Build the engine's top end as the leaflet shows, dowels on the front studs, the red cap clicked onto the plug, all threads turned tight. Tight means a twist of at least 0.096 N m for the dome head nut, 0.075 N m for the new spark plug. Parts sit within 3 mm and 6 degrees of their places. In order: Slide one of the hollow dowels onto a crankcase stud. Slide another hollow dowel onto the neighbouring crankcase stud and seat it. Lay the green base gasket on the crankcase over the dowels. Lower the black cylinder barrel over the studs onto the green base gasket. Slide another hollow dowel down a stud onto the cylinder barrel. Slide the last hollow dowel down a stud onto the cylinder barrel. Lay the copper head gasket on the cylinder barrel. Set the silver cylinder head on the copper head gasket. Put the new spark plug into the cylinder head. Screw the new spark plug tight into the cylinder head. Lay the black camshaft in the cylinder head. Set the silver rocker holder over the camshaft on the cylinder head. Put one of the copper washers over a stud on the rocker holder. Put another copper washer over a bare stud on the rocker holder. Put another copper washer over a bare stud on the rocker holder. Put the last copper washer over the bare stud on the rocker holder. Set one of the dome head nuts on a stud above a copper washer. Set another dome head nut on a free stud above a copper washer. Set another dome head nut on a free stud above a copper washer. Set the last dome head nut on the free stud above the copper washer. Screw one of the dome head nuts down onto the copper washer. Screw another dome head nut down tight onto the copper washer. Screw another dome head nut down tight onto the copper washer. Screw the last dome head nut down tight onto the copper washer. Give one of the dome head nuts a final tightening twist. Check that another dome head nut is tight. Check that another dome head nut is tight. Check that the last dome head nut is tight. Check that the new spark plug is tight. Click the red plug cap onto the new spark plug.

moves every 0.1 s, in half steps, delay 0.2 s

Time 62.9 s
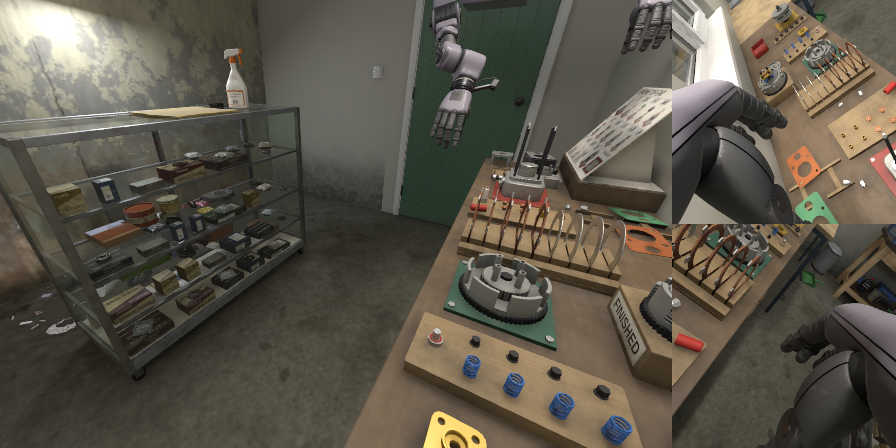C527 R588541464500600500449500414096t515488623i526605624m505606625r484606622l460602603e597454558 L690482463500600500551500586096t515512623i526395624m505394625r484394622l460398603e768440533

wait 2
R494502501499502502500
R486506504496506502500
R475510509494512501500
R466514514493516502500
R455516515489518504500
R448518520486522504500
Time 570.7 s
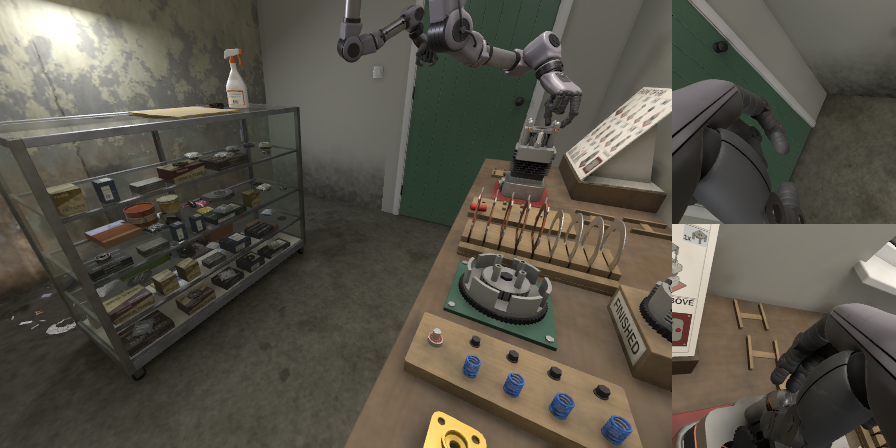C527 R665529473499600500552501414025t515527624i522567626m505568625r489540565l473538557e572473480 L605488634500600500406500467013t515473609i523434610m505457574r489460566l473463559e514472600

R497500501501382498500m500499500
R498500499503384499500
R501500498502384501500
R499498497502384501500
R498498499503382499500
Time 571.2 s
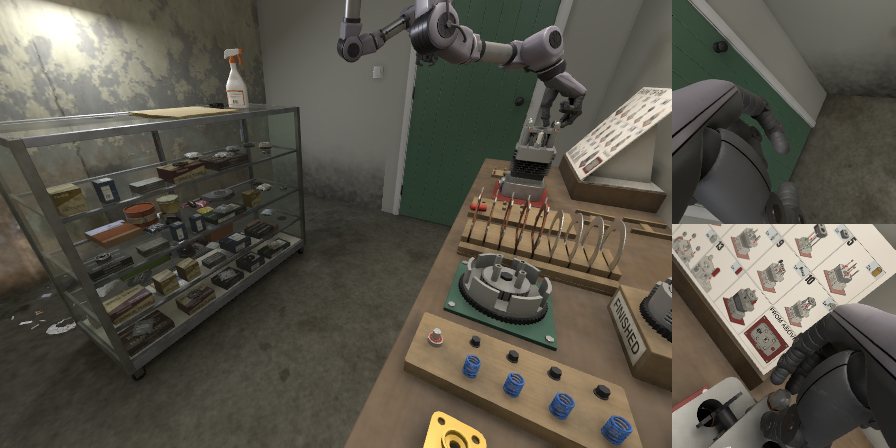C527 R665529473499600499600501506024t515527624i522566626m505566625r489540566l473537559e561473458 L605488634500600500406500467013t515473609i523434610m505457574r489460566l473463559e514472600

R498500499504384502500
R500500500504382502500
R503498499504384502500
R501498498503382503500
R500498500503382503500
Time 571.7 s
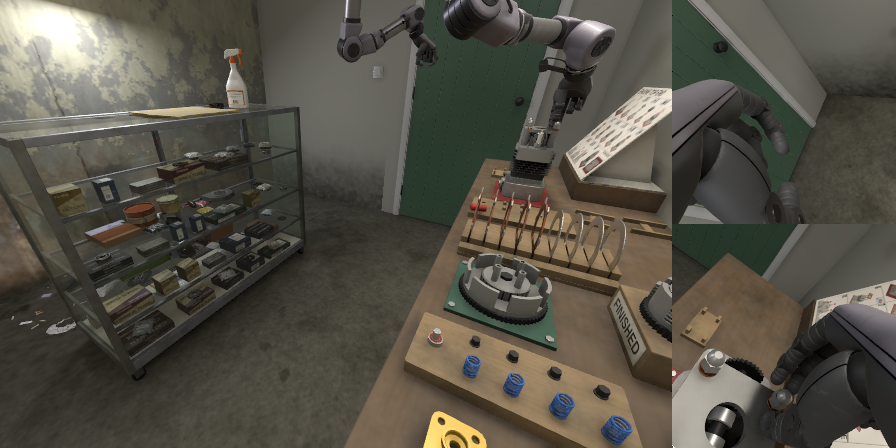C527 R664530473501600498550501587024t515527624i522566626m505566625r489540566l473537559e573467441 L605488634500600500406500467013t515473609i523434610m505457574r489460566l473463559e514472600

R499496502503392503500
R499496502503410503500
R496498498500438504500i500497499
R500498500501470503500
hold
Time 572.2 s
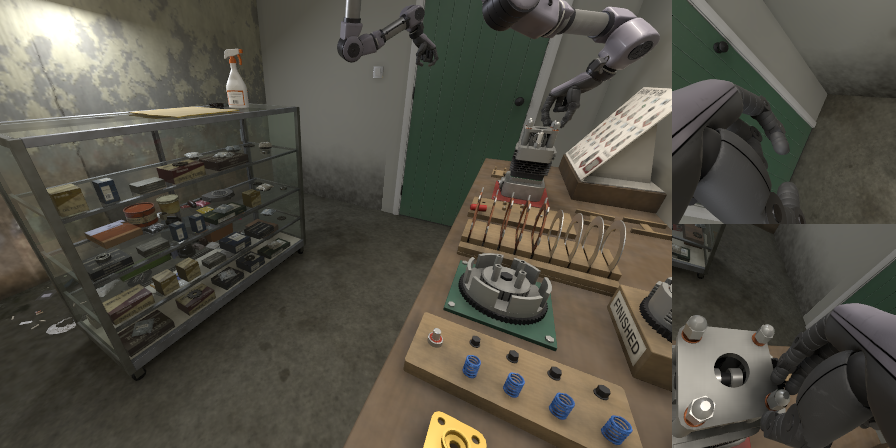C527 R665529473501600500454500589024t515527624i522567626m505566625r489540566l473537559e602460454 L605488634500600500406500467013t515473609i523434610m505457574r489460566l473463559e514472599

hold
hold
Rt500502500i500497500m500497500
Rt500504500i500496500m500496500
Ri500495500m500496500
Rt500503500i500495500m500496500
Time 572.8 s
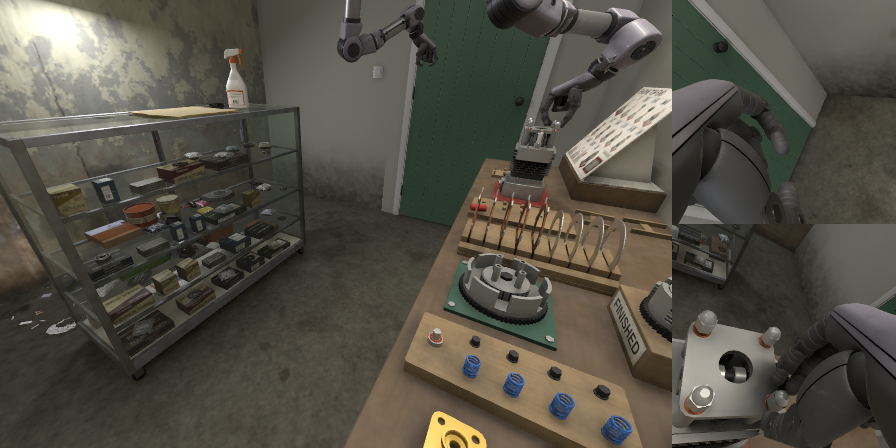C527 R665529473500600500451500587021t515528624i522565625m505565625r489540566l473537559e603459455 L605488634500600500406500467013t515473609i523434610m505457574r489460566l473463559e514472600

Rt500503500i500495500m500496500
Rt500503500i500495500m500496500
Rt500503500i500495500m500495500
Rt500499500i500500499m500495500
Ri500500499m500495500
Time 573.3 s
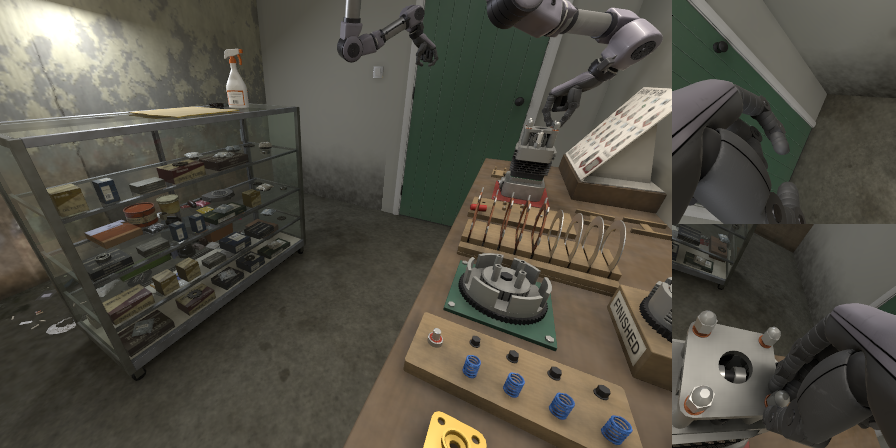C527 R665529473500600500452500587011t515533624i521558626m505559625r489540566l473537559e603459455 L605488634500600500406500467013t515473609i523434610m505457574r489460566l473463559e514472600

Rt500504499i500496499m500499499
Rt501512497i499492498m500496497r500501498l500501498
Rt501513497i499491498m500496497r500500497l500500497
R500500500500504500500t502514496i499491497m500494497r500500497
R500500500500514500500t502514496i499490497r500500497l500500498
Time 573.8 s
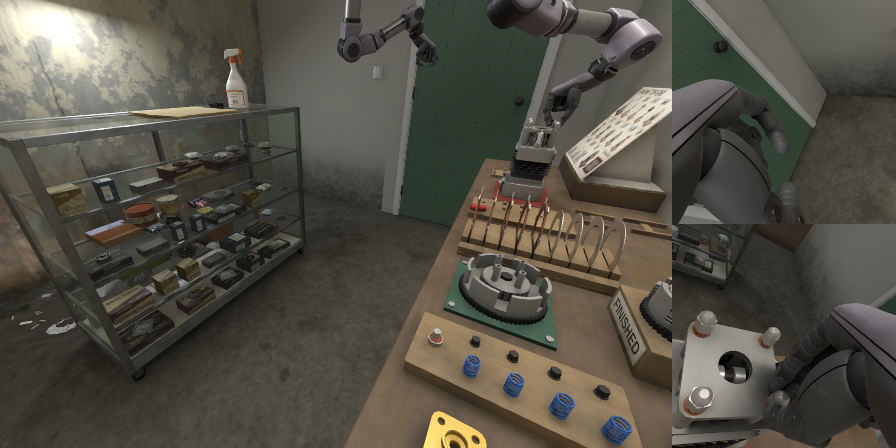C527 R665529473500600500452500587007t514534624i521557626m505555625r489540564l473538558e603459455 L605488634500600500406500467013t515473609i523434610m505457574r489460566l473463559e514472600

R498502499500532500500r500500497l500500498
R500502500498556499500l500500498
R498502499498580499500t503516495i499489496r500501497l500500498
R498502499500600500500t503518493i499488495m500493497l500501498
R498502499500612500500t504520493i499487495r500501497l500501498
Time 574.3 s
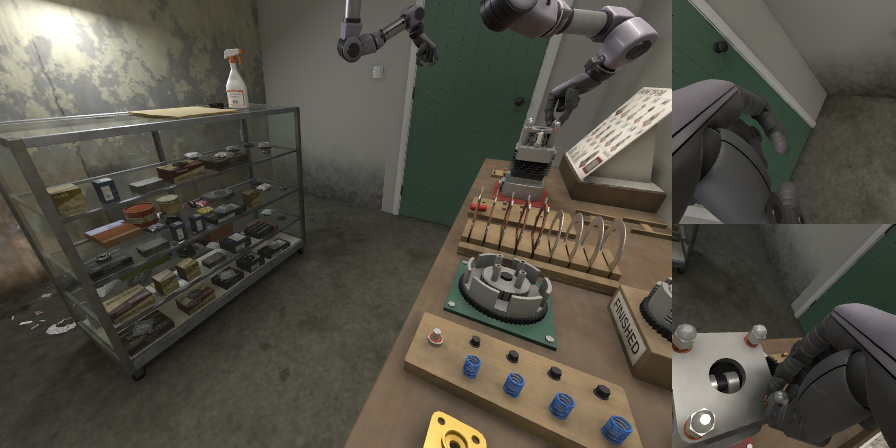C527 R665529473500600499491501600007t514534624i521557626m505555624r489540560l473537555e592462447 L605488634500600500406500467013t515473609i523434610m505457574r489460566l473463559e514472600

R497502501501620498500r500501498l500501498
R497502501501618498500i499486495r500501498l500501498
R499502502499620497500r500501499
R498502504499618497500
R498502504499618497500
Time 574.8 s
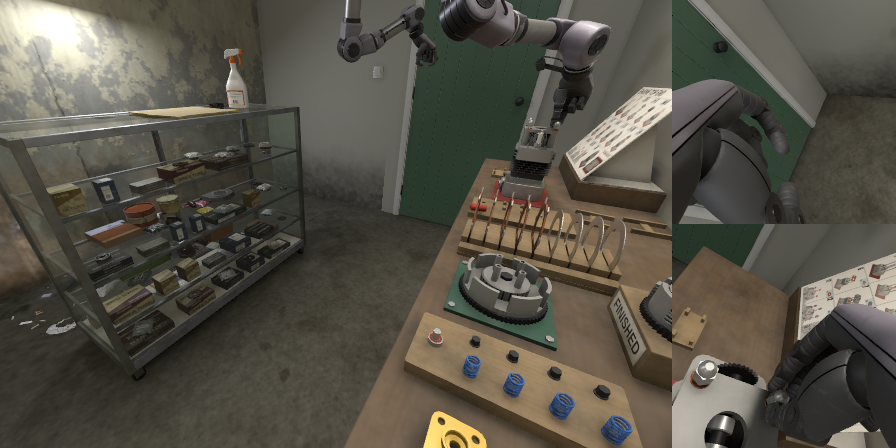C527 R665529473498600500577501563006t514535624i521558626m505555625r488542556l473539552e571467442 L605488634500600500406500467013t515473609i523434610m505457574r489460566l473463559e514472600

R499502502498616499500
R501502503498618499500i499486494l500501499
R501502503496618498500
R501502503496620500500
R501500503497620501500
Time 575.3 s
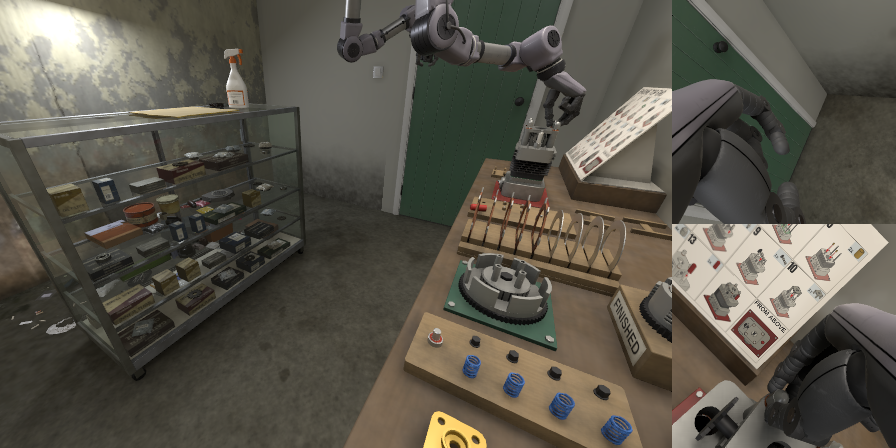C527 R665529473500600501587501451006t514535624i521557626m505554624r488542556l472540551e563475470 L605488634500600500406500467013t515473609i523434610m505457574r489460566l473463559e514472599

R501500503497620501500
R501500503497618501500
R502500501497618501500
R502500501499610502500
R502500501499592502500
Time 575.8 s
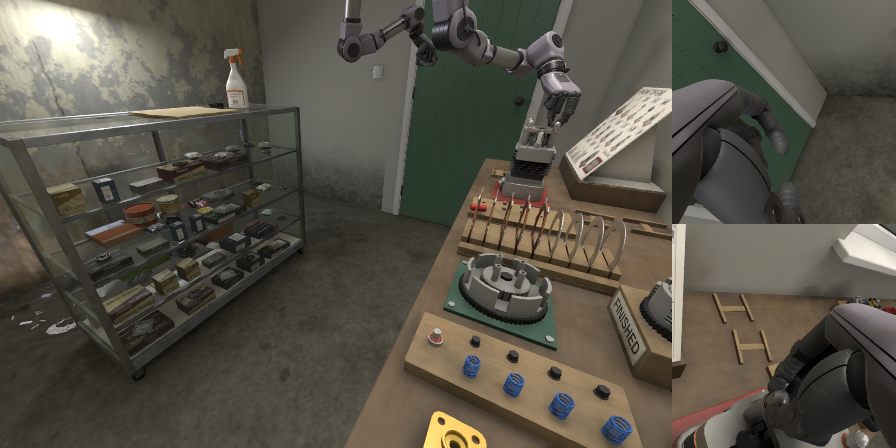C527 R665529473500600500505500400006t514535624i521557626m505554624r488542556l472540550e580471484 L605488634500600500406500467013t515473609i523434610m505457574r489460566l473463559e514472599

R502498501499564502500
R502498501499530502500t505520492i499486494m500495497
hold
hold
Rt503513496i499488496m500497500
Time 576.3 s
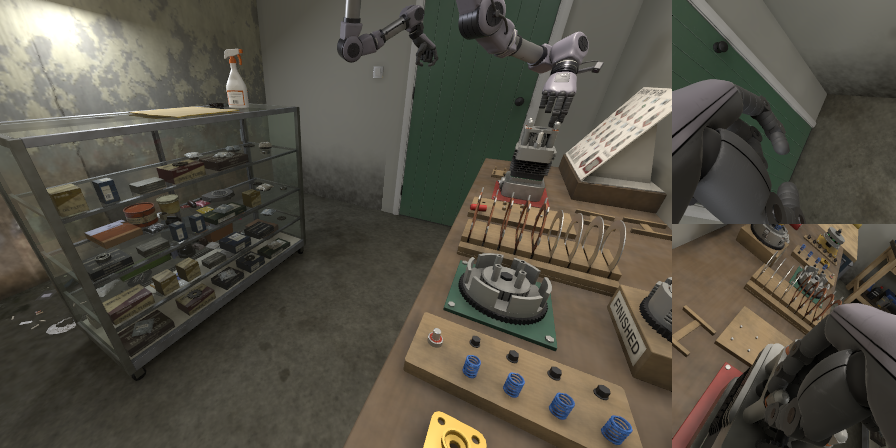C527 R665529473500600500448500414006t515535624i521557626m505555624r488542556l472540550e599463487 L605488634500600500406500467013t515473609i523434610m505457574r489460566l473463559e514472599

Rt502507498i499494498m500499500
Rt500501500i500499500m500499500
R502502501500498500500t500499500i500500499m500500499
R502502501500496500500i500501500m500501500
R500500500500490500500m500501500
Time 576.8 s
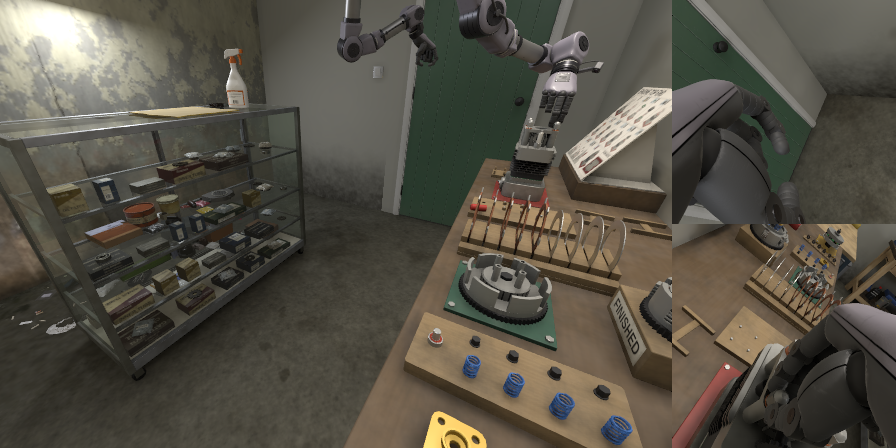C527 R665529473500600500449499414008t514534624i521558626m505555625r488542556l472540550e600463487 L605488634500600500406500467013t515473609i523434610m505457574r489460566l473463559e514472600

R500500500500480500500t500499500i500501500m500502500
R500500500500464500500t500495499i500505499m500506499
R502500501500444500500t501492500i501508500m500511500r500498505l500499504
R499502502500424500500t501495500i501506500m500511500r500497506l501497505
R499502502502404501500m500505501r500498507l501498506
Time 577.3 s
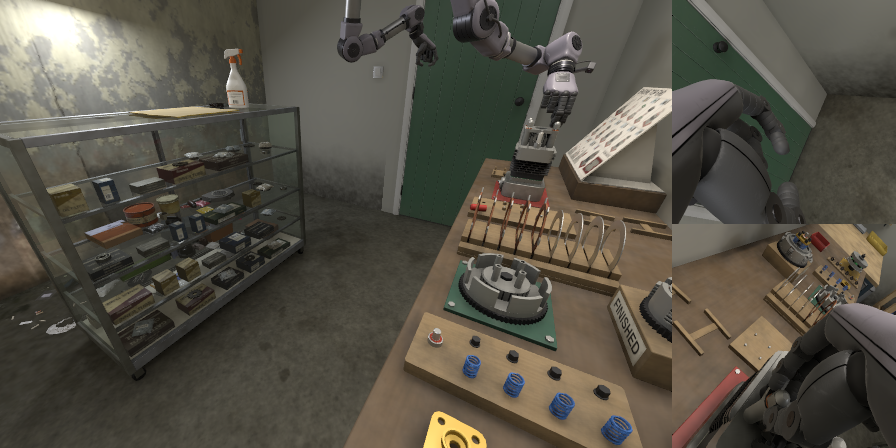C527 R665529473499600500469499405016t514531624i522562625m505560624r488542556l472540550e595465487 L605488634500600500406500467013t515473609i523434610m505457574r489460566l473463559e514472600

R497502501500392500500m500500501r500500505l500499505
R498500499501390498500t500501500r500500504l500500504
R497500501501392498500m500499500
R498500499501390498500r500500501
R497500501503388499500
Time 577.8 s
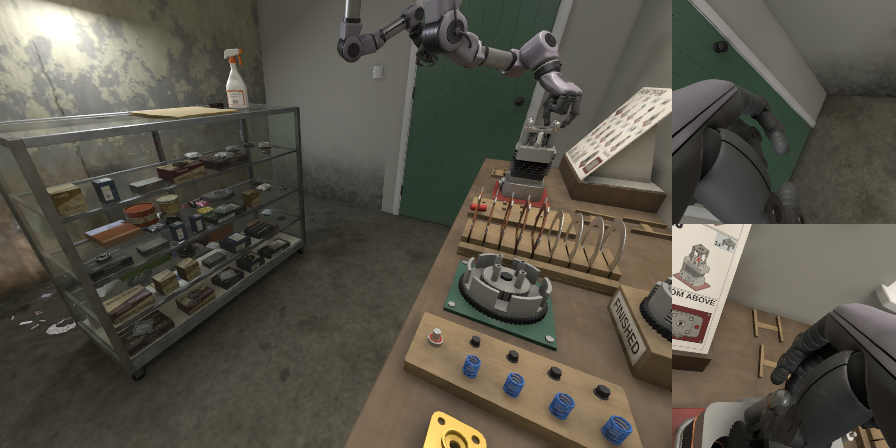C527 R665529473499600500557500418025t515527624i522567626m505567626r489540565l473537559e573473481 L605488634500600500406500467013t515473609i523434610m505457574r489460566l473463559e514472600

R498500499503388499500
R500500500503392499500
R500500500503390499500
R499498497502390501500
R499500497502390501500
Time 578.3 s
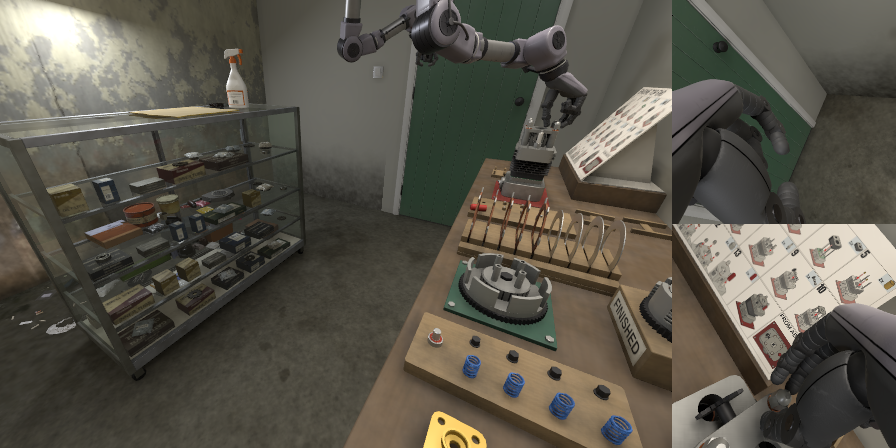C527 R665529474499600499600501507024t515527624i522567626m505567625r489540566l473538559e561474460 L605488634500600500406500467013t515473609i523434610m505457574r489460566l473463559e514472600

R500498500504390502500
R500498500504390502500
R501498498504388502500
R501498498503388503500
R502498501503388503500
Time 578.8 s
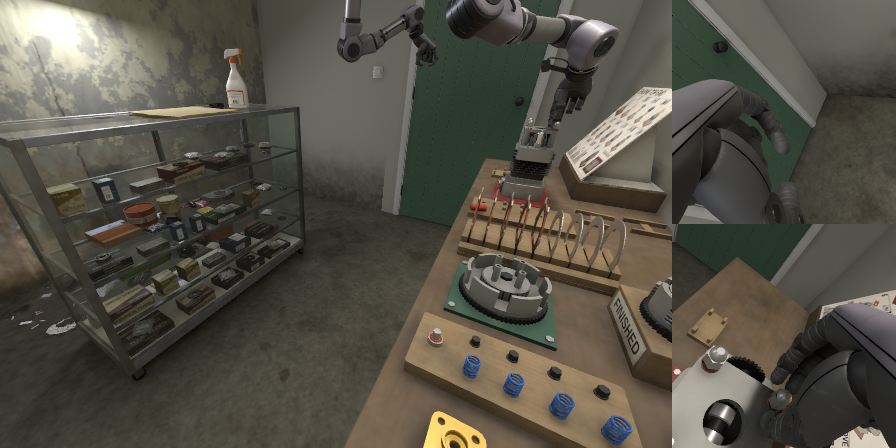C527 R665530473501600498536501593024t515528624i522567626m505567625r489540566l473538559e580465441 L605488634500600500406500467013t515473609i523434610m505457574r489460566l473463559e514472599

R501498503503388503500
R499498502503396503500
R496498498500412504500i500497499
R492500494498438504500i500495499
R488500488497470505500
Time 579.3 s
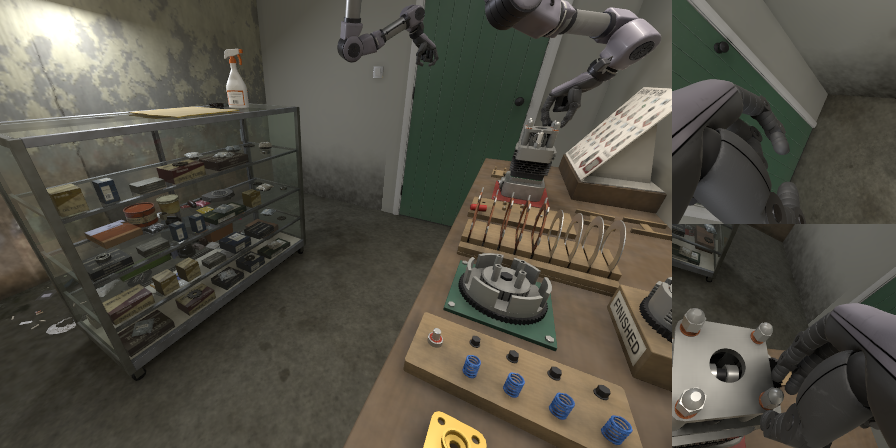C527 R666529475502600501445500583026t515528624i523570626m505567625r489540566l473538559e606458458 L606488634500600500406500467013t515473609i523434610m505457574r489460566l473463559e514472599

R494498493499492502500
Ri500501500
Ri500501500
Rt500502500i500497500m500496500
Rt500504500i500495500m500495500
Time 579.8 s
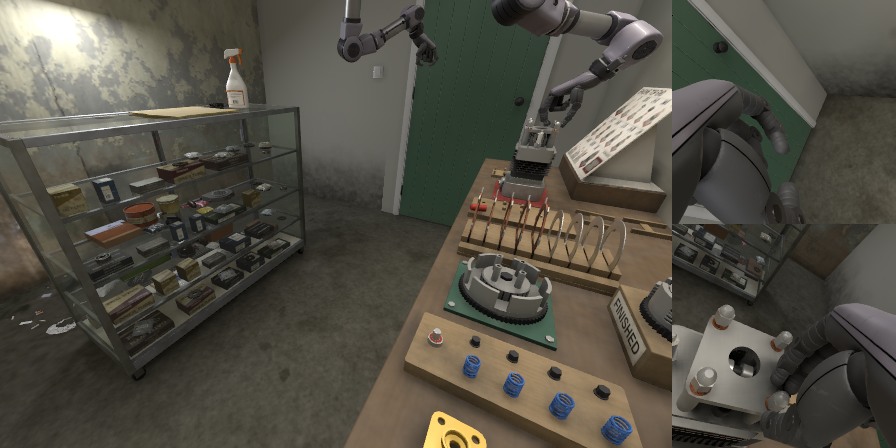C527 R664529473500600500434500575024t515528624i522566625m505567625r489540566l473538559e608457461 L605488634500600500406500467013t515473609i523434610m505457574r489460566l473463559e514472599

Rm500495500
Rt500503500i500495500m500495500
Rt500503500i500495500m500495500
Rt500503500i500495500m500495500
Rt500503500i499495500m500495500
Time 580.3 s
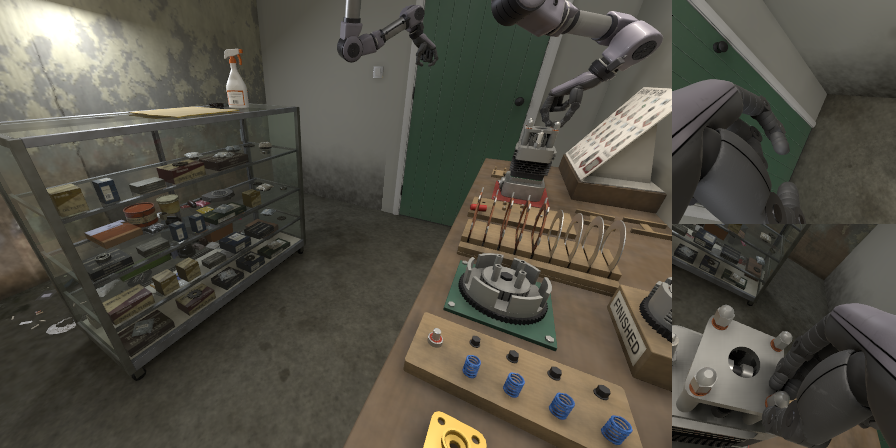C527 R665529473500600500434500575012t515532624i522559625m505559625r489540566l473538559e608457461 L605488634500600500406500467013t515473609i523434610m505457574r489460566l473463559e514472600

Rt499500500i500499500m500499500
Rt501508498i500495498m500497498r500500499l500500499
Rt502516494i499492496m500494496r500500497l500500498
Rt502521492i499489495m500491495l500500497
Rr500500497
R500500500500506500500i499489496m500491496r500500497l500500498
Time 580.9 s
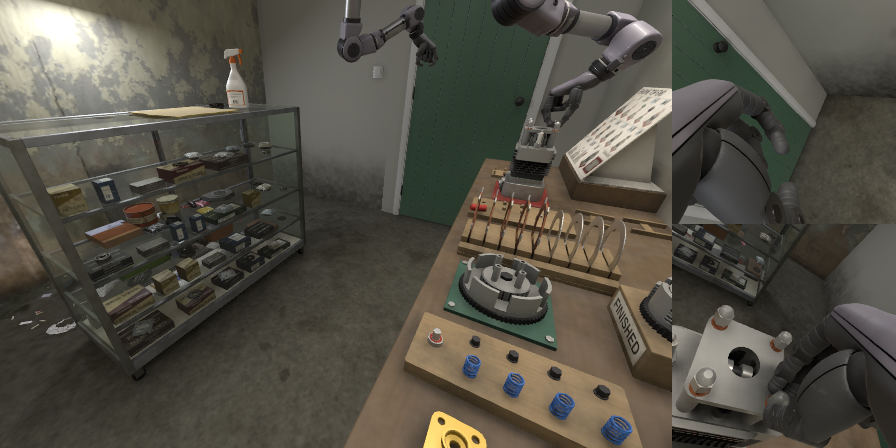C527 R665529473500600500434500575008t515534624i521557625m505556625r489540565l473538558e608457461 L605488634500600500406500467013t515473609i523434610m505457574r489460566l473463559e514472600

R501500503500516500500t503519493l500500498
R501500503500532500500r500500497l500500498
R501502503501554498500
R499502502499578497500r500501497l500501498
R499502502498598499500
